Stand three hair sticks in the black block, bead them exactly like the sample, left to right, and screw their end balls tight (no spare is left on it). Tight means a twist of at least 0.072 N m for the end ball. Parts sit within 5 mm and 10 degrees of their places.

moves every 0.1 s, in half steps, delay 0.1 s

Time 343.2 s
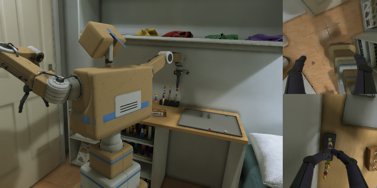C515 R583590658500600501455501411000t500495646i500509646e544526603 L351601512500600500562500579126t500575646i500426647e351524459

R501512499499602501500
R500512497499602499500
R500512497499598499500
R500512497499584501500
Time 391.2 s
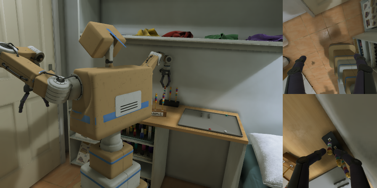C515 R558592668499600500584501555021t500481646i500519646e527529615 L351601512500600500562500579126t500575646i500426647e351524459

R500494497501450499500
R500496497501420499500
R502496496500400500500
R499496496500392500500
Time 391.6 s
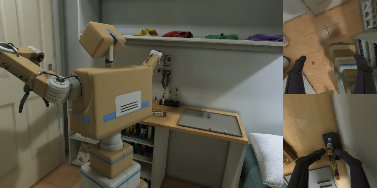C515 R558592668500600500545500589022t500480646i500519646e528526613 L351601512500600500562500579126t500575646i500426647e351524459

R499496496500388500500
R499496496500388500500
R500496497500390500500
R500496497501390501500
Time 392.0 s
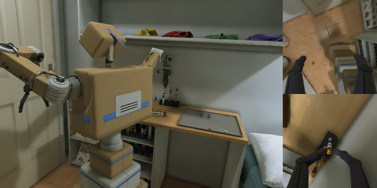C515 R558592668500600499466501594022t500480646i500519646e529521610 L351601512500600500562500579126t500575646i500426647e351524459

R502496496501390501500
R502496496500390500500
R500498497500388500500
R500496497500390500500
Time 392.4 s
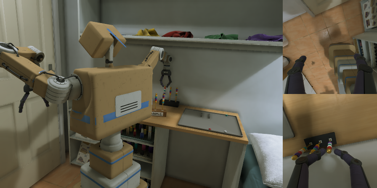C515 R558592668500600499409500541022t500480646i500519646e529519609 L351601512500600500562500579126t500575646i500426647e351524459

R499496496501388501500
R499496496501390501500
R500496497501390501500
R500496497501390499500
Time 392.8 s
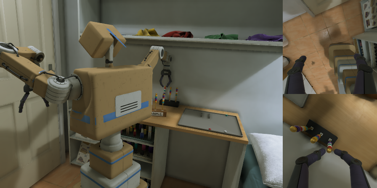C515 R558592668500600499407500462022t500480646i500519646e529518608 L351601512500600500562500579126t500575646i500426647e351524459

R500498497501388499500
R500496497501388501500
R500496497501388501500
R502496496500390500500e508518509
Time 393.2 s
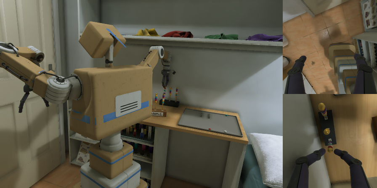C515 R558592668501600500464500407022t500480646i500519646e529518608 L351601512500600500562500579126t500575646i500426647e351524459

R502498496500392500500
R500498494500408500500
R499498496501430501500
R499496496500462500500
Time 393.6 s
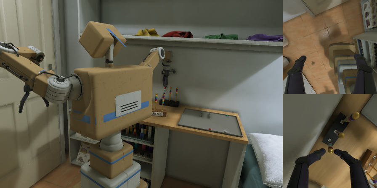C515 R558592668501600500529500404022t500480646i500519646e531521609 L351601512500600500562500579126t500575646i500426647e351524459

hold
R500496497
hold
hold
R503496495500500503500
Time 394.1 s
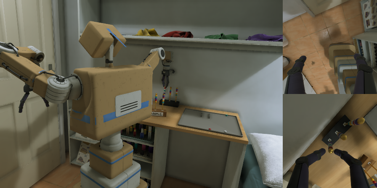C515 R558592668501600500534500406022t500480646i500519646e531521609 L351601512500600500562500579126t500575646i500426647e351524459

R505496493
R504496496500500503500
R502498496t500504500i500496500
hold
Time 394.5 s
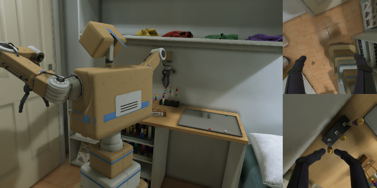C515 R558592667499600500534500406022t500480646i500519646e533522609 L351601512500600500562500579126t500575646i500426647e351524459

Rt500504500i500496500
Ri500499500
Rt500503499i500495498
Rt500502500i500497500
Ri500496499
Rt500505498i500492497
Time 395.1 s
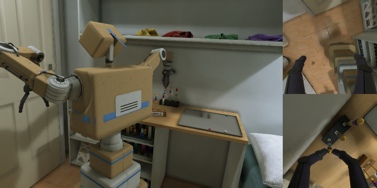C515 R558592667499600500534500406012t500485646i500514646e533522609 L351601512500600500562500579126t500575646i500426647e351524459

R500496497500504500500t500508497i500488495
R500496497500524500500
R499496496500550500500t500508497i500488496
R499496496501580499500
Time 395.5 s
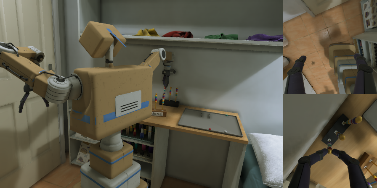C515 R558592667499600500517500401010t500486645i500512646e532521609 L351601512500600500562500579126t500575646i500426647e351524459

R499496496501600499500t500508497
R500496497500608500500
R499496499500612500500
R499496499500610500500
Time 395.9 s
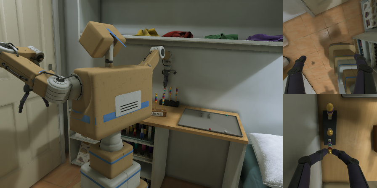C515 R558592667499600500444500417009t500487645i500512646e530518608 L351601512500600500562500579126t500575646i500426647e351524459

R497496497501610499500
R500496497501610499500
R500496497500610500500
R500498497500612500500
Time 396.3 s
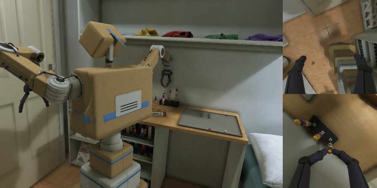C515 R558592667500600501402500482009t500487645i500512646e530517607 L351601512500600500562500579126t500575646i500426647e351524459

R500496497500612500500
R499496496500612500500
R499498496500612500500
R500498497499610499500
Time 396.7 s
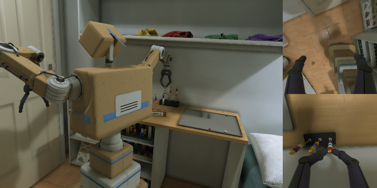C515 R558592667500600501419500559009t500487645i500512646e530518608 L351601512500600500562500579126t500575646i500426647e351524459

R500496497499612499500
R499496499500614500500
R499498496500610500500e494520514
R499498496500610500500
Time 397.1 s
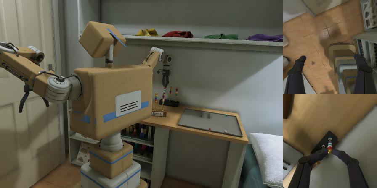C515 R558592668501600500488500599009t500487645i500512646e529522611 L351601512500600500562500579126t500575646i500426647e351524459

R500496497500610500500
R502496496500612500500
R502498496500608500500
R499498496500592500500
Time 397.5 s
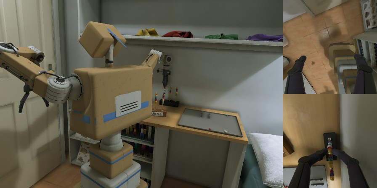C515 R558592668500600499562500578009t500487645i500512646e527528614 L351601512500600500562500579126t500575646i500426647e351524459

R499496496500570500500t500506498i500492497
R500496494500538500500t500502499i500497499
Rt500499500i500501500
Rt500497500i500503500
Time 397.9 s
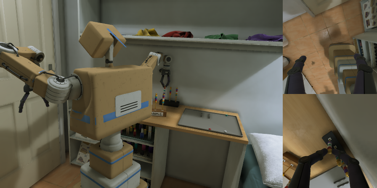C515 R558592668500600499584501554011t500485646i500513646e526530616 L351601512500600500562500579126t500575646i500426647e351524459

Rt500496500i500505500
R500498497i500504500
Ri500503500
Rt500499500i500502500
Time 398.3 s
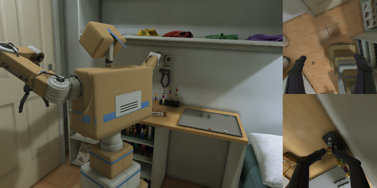C515 R558592668500600499584501554020t500482646i500518646e526531616 L351601512500600500562500579126t500575646i500426647e351524459

R500496494501496501500t500499500
R500496494501476501500t500499500
R500496497500450500500i500501500
R499496496501420499500
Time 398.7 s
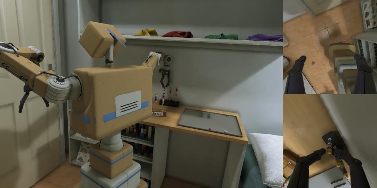C515 R558592668500600499573501568022t500481646i500519646e527529615 L351601512500600500562500579126t500575646i500426647e351524459

R499496496501400499500
R499496496500390500500
R502496496500388500500
R502496496500390500500
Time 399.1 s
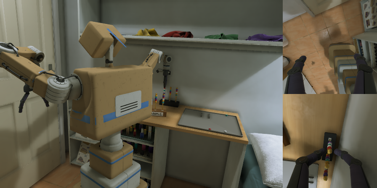C515 R558592668501600499506501600022t500481646i500519646e528524612 L351601512500600500562500579126t500575646i500426647e351524459

R500496497500388500500
R499496496500390500500
R499496496501390501500
R502496496501390501500
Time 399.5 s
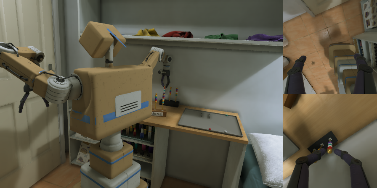C515 R557592668500600500432501573022t500480646i500519646e529519609 L351601512500600500562500579126t500575646i500426647e351524459

R502496496500388500500
R500496497501390499500
R500496497501390499500
R500496497501390501500
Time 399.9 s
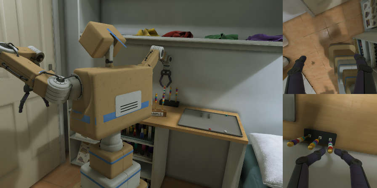C515 R558592668501600500400501500022t500480646i500519646e529517607 L351601512500600500562500579126t500575646i500426647e351524459

R500496497500390500500
R502496496500390500500
R502496496500390500500
R500496497501390501500
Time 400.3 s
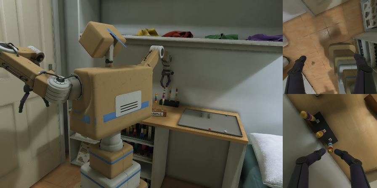C515 R558592668500600500430500428022t500480646i500519646e529517607 L351601512500600500562500579126t500575646i500426647e351524459

R500498497501390501500e507518507
R500496497500390500500
R500498494500392500500
R499496496501410501500
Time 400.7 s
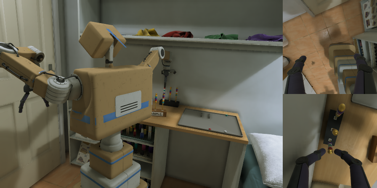C515 R558592668500600500502500400022t500480646i500519646e530520609 L351601512500600500562500579126t500575646i500426647e351524459

R500496497501432501500
R500496497500462500500
hold
hold
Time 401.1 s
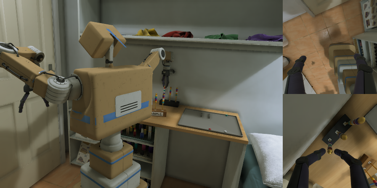C515 R558592668500600500535500406022t500480646i500519646e531522609 L351601512500600500562500579126t500575646i500426647e351524459

Rt500504500i500496500
hold
Rt500504500i500496500
Rt500504500i500496500
Rt500503499i500496499
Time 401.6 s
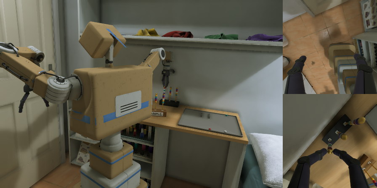C515 R558592668500600500534500406012t500486646i500515646e531522609 L351601512500600500562500579126t500575646i500426647e351524459

Rt500502500i500497500
R500498494t500502499i500496498
Rt500506498i500491497
R500496497501504501500t500509497i500487495
R500496497501524501500i500488495
R500496497500550500500i500488495
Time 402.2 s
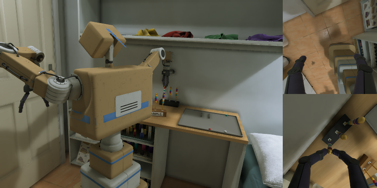C515 R558592668499600500532501405009t500487646i500513646e531521609 L351601512500600500562500579126t500575646i500426647e351524459

R499496496500580500500
R502498496500600500500
R502498496500608500500i500489496
R500496497500612500500t500507497
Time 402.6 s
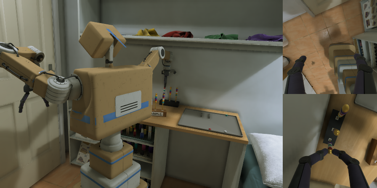C515 R558592667499600501473500404009t500487646i500513646e530518608 L351601512500600500562500579126t500575646i500426647e351524459

R500498497500614500500i500490496
R500498497499612499500
R499496496499612499500
R500496497500610500500
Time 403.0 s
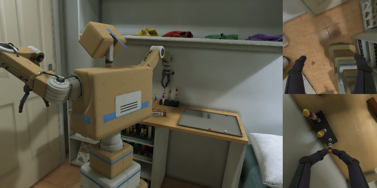C515 R558592668500600500411500454009t500487646i500513646e529517607 L351601512500600500562500579126t500575646i500426647e351524459

R502498496500610500500
R502498496500610500500
R502498496500612500500
R500498497500610500500e497510508
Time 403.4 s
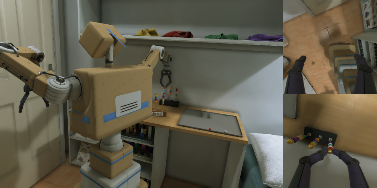C515 R558592667500600501406500533009t500487645i500513646e530518608 L351601512500600500562500579126t500575646i500426647e351524459

R500498497499612499500
R502496496499610499500
R500498497500612500500
R500498497500610500500
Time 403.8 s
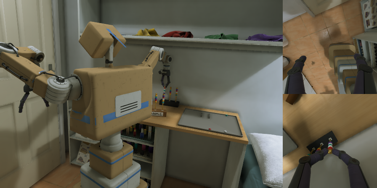C515 R558592667501600500459501591009t500487646i500513646e529521610 L351601512500600500562500579126t500575646i500426647e351524459

R502498496500610500500
R502498496500612500500
R500498494500610500500e491524516
R499498496500608500500
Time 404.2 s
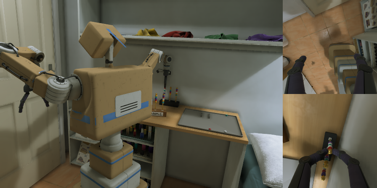C515 R558592668500600499538500593009t500487645i500513646e528526613 L351601512500600500562500579126t500575646i500426647e351524459

R499496496500590500500
R500498497500568500500t500505498i500492497
R502498496500538500500t500502499i500497499
Rt500499500i500501500
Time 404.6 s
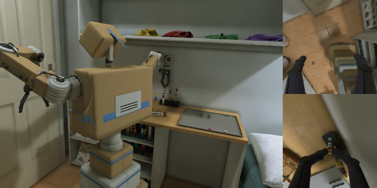C515 R558592668500600499583501556010t500487646i500513646e527530615 L351601512500600500562500579126t500575646i500426647e351524459

Rt500497500i500503500
Rt500496500i500505500
hold
Rt500497500i500502500
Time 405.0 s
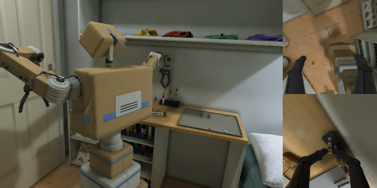C515 R558592667500600499584501554017t500483646i500517646e527530615 L351601512500600500562500579126t500575646i500426647e351524459

Rt500498500i500501500
R499496496500496500500t500498500i500501500
R499496496500476500500
R499496496500450500500
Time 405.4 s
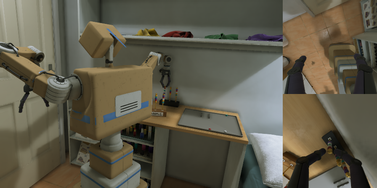C515 R558592667500600499581501559022t500481646i500519646e527530615 L351601512500600500562500579126t500575646i500426647e351524459

R500496497500420500500
R502496496501400499500
R500496494501390501500
R499496496501390501500
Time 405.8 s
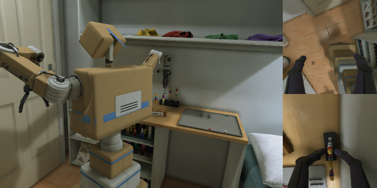C515 R558592667500600499527501596022t500480646i500519646e528524612 L351601512500600500562500579126t500575646i500426647e351524459

R500496497500388500500
R500496497500388500500
R499496496500390500500
R500496497501390501500
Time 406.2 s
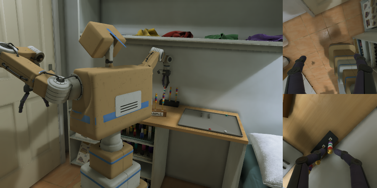C515 R558592667501600499448501585022t500480646i500519646e529520609 L351601512500600500562500579126t500575646i500426647e351524459

R500496497501390501500
R502496496501388499500
R500496497501390499500
R499496496500390500500
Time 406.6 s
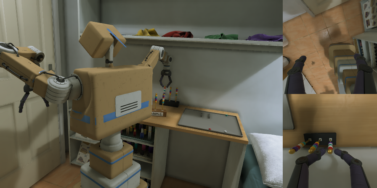C515 R558592667501600500402501522022t500480646i500519646e529517608 L351601512500600500562500579126t500575646i500426647e351524459

R500496497500388500500
R500496497501390501500
R500496497501388501500
R502496496500388500500
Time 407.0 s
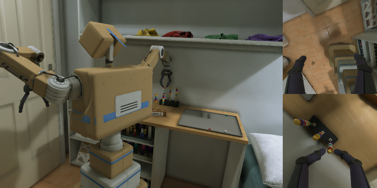C515 R558592667500600501417500444022t500480646i500519646e529517607 L351601512500600500562500579126t500575646i500426647e351524459

R500496497500390500500
R499498496500390500500
R500498497501390501500e509520508
R502496496501392501500
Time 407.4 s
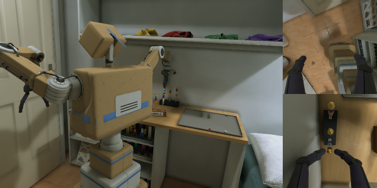C515 R558592668500600500483500401022t500480646i500519646e530519608 L351601512500600500562500579126t500575646i500426647e351524459

R502498496500410500500
R500496497500432500500
R499496496500462500500
hold
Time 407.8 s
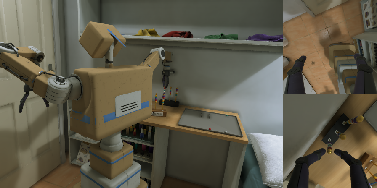C515 R558592667500600500534500406022t500480646i500519646e531521609 L351601512500600500562500579126t500575646i500426647e351524459

hold
hold
hold
R501496499t500504500i500496500
R501496499501500501500
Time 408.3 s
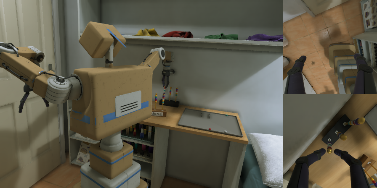C515 R558592667500600500534500406021t500481646i500519646e531521609 L351601512500600500562500579126t500575646i500426647e351524459

Rt500504500i500496500
Rt500504500i500496500
Rt500502499i500496499
Rt500502500i500497500
Rt500502499i500496498
Rt500506498i500491497
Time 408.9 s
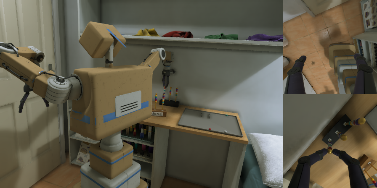C515 R558592668499600500535501406012t500486646i500514646e532522609 L351601512500600500562500579126t500575646i500426647e351524459

R499496496500504500500t500509497i500488495
R499496496500526500500
R500496497500552500500i500488496
R500498497500578500500i500488495
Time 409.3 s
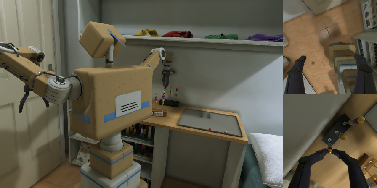C515 R558592668499600500522500403009t500487646i500513646e531521609 L351601512500600500562500579126t500575646i500426647e351524459

R499498496500598500500
R500496494500610500500
R500496497500612500500i500489496
R500498497500612500500
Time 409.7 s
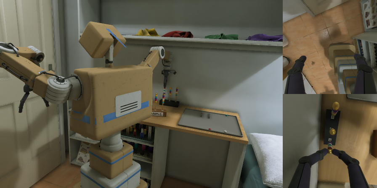C515 R558592667499600501454500411009t500487646i500513646e530518607 L351601512500600500562500579126t500575646i500426647e351524459

R500498497499612499500i500490496
R499496496499610499500t500507497
R500496497499612499500
R500498497501610499500
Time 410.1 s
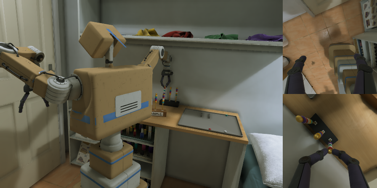C515 R558592667500600500404500474009t500487646i500513646e529517607 L351601512500600500562500579126t500575646i500426647e351524459

R500498497501610499500
R500496494500610500500
R502498496500610500500e498512510
R500498497500612500500
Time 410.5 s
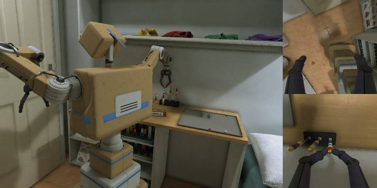C515 R558592667501600500414500551009t500487646i500513646e529519608 L351601512500600500562500579126t500575646i500426647e351524459

R499496496500610500500
R499498496500612500500
R500498497500612500500e493524517
R500496497500610500500
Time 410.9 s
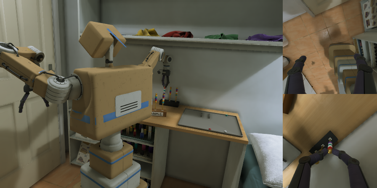C515 R558592668501600500478500598009t500487646i500513646e529522611 L351601512500600500562500579126t500575646i500426647e351524459

R502498496500610500500
R502498496500612500500
R499498496500606500500
R499498496500592500500
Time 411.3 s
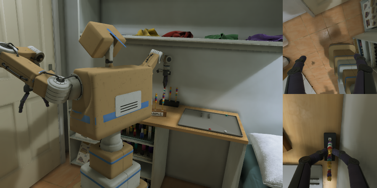C515 R558592668500600499555500583009t500487645i500513646e527528614 L351601512500600500562500579126t500575646i500426647e351524459

R500498497500570500500t500506498i500492497
R502498496500538500500t500502499i500497499
Rt500499500i500501500
Rt500497500i500503500
